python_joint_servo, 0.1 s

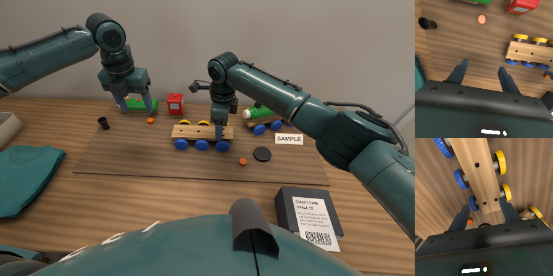R joints 73 -5 -75 53 65 -92 -35, 538 48 89, 2 -1 -100, 100 0 2, 67. L joints 79 55 -75 95 82 -94 42, 496 294 169, 5 -1 -100, 5 -100 1, 68. Torso joints 403. Base. Head 10 49. Camera 106 14 528, 65 12 -75, 18 -98 0
right.servo_j([1.270, -0.083, -1.302, 0.924, 1.129, -1.611, -0.610])
right.gripper.move(0.067)
left.servo_j([1.375, 0.953, -1.307, 1.666, 1.438, -1.641, 0.737])
left.gripper.move(0.068)
torso.move(0.403)
base.move(0.000, 0.000, 0.000)
head.move(0.178, 0.850)

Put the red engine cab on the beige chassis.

right.servo_j([1.241, 0.060, -1.268, 1.148, 1.132, -1.674, -0.389])
left.servo_j([1.402, 0.808, -1.351, 1.464, 1.398, -1.593, 0.708])
head.move(0.176, 0.851)
